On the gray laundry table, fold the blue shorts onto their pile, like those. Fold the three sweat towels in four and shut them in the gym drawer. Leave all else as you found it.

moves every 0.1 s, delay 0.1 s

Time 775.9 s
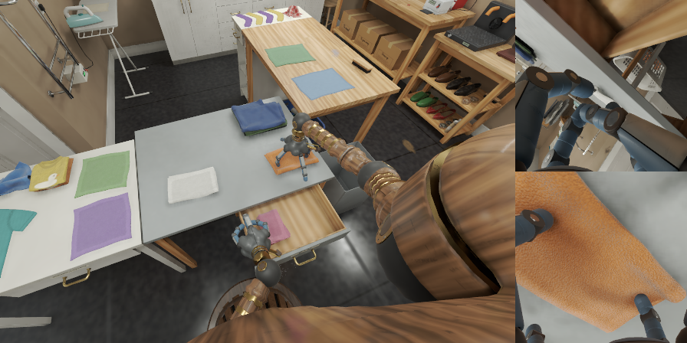C556 R549738429500600501406500465150t500415679i646500657m500585679r354500657e592641337 L489728332472558577520582446000t500488672i524499651m500471657r477499651e450673192 E480556

Rm498498500 Lt500510506i510501482m500495479r490501483
Lt500505502i505500494m500495494r493501495
Lt500504502m500498497r496500496
R499502498m499498501 Lm500499497r498500498
R497503495
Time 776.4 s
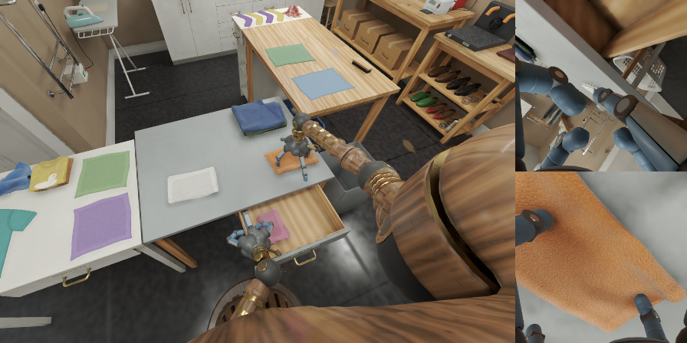C556 R549738429500600501406500465150t500415679i646500657m500585679r354500657e592641337 L489728332472558577520582446014t500500679i534500632m500466632r466500632e450672192 E480556

R494504491499500499500
R492505488
R492505487
R492504485t500502501m503504501
R491504485m504505500
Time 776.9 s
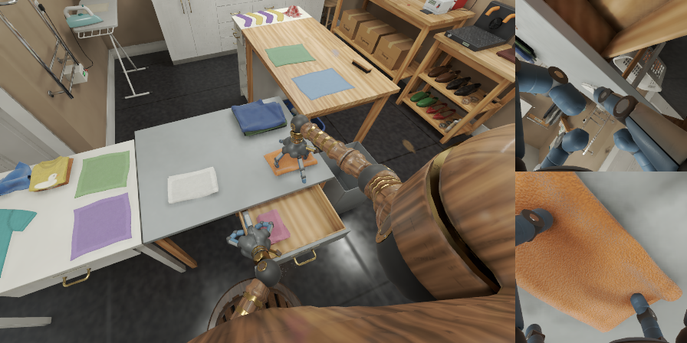C556 R546738425500600500406500465146t500415678i646500657m497580679r354500657e592642335 L489728332472558577520582446014t500500679i534500632m500466632r466500632e451672192 E480556

R491505484m504506500
R491505484m504506500
R490505483t500504500m504506500
R490505482m504505500
R489505481m504505500
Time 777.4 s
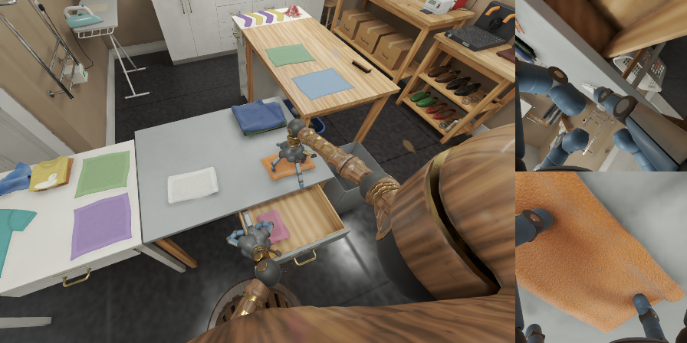C556 R542738417500600500406500465149t500415679i646500657m499584679r354500657e594646329 L489728332472558577520582446014t500500679i534500632m500466632r466500632e450673192 E480556

R488504481
R489504481
R489505481
R488504480t500503501
R488504480e500506492
